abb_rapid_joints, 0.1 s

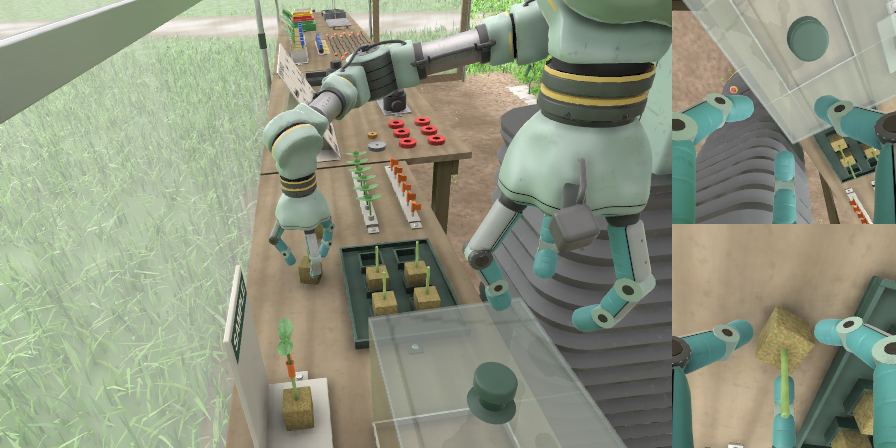R joints 78 17 -90 77 -132 101 46, 554 -64 45, -1 0 -100, -96 28 1, 53, tips 0 -35 146, 30 17 146, -30 17 146. L joints 139 68 -121 127 -104 112 19, 346 335 289, 0 0 -100, 100 1 0, 54, tips 0 35 147, 30 -18 147, -31 -17 147. Torso joints 389. Base. Camera 520 596 539, -3 -84 -54, -99 8 -7
T_ROB_R: MoveAbsJ [77.9,16.6,-90.0,77.0,-131.9,101.4,45.8], vmax, fine, tool0;
T_ROB_R: g_MoveTo 53.5;
T_ROB_R: Set_thumb [0.0,-34.8,145.9];
T_ROB_R: Set_index [30.4,17.4,146.3];
T_ROB_R: Set_middle [-29.7,17.3,146.1];
T_ROB_L: MoveAbsJ [138.7,67.6,-120.5,127.1,-104.3,112.4,19.0], vmax, fine, tool0;
T_ROB_L: g_MoveTo 53.9;
T_ROB_L: Set_thumb [0.0,34.7,146.8];
T_ROB_L: Set_index [30.1,-17.7,146.9];
T_ROB_L: Set_middle [-30.8,-17.1,147.0];
Set_torso [389.0];
Set_base [0.0,0.0,0.0];

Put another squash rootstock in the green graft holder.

T_ROB_R: MoveAbsJ [77.1,16.5,-90.1,76.5,-132.3,100.4,46.0], vmax, fine, tool0;
T_ROB_R: g_MoveTo 53.8;
T_ROB_R: Set_thumb [0.0,-34.0,145.9];
T_ROB_R: Set_index [30.5,17.6,146.3];
T_ROB_R: Set_middle [-29.8,17.5,146.1];
T_ROB_L: g_MoveTo 54.3;
T_ROB_L: Set_thumb [0.0,34.9,146.9];
T_ROB_L: Set_index [30.0,-17.7,147.0];
T_ROB_L: Set_middle [-30.6,-17.1,147.1];
Set_base [0.1,0.1,0.0];
